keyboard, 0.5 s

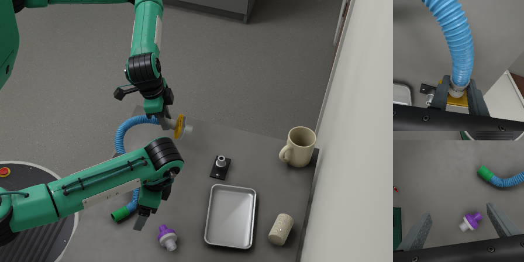R -81 1281 872, -26 97 2, 8 0 100, 89. L -31 1342 1213, 29 96 -2, 8 0 100, 27. Camera 1455, 3 75 66, 100 -4 0

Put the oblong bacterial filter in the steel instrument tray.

R> d1 w2 L> w1 x27
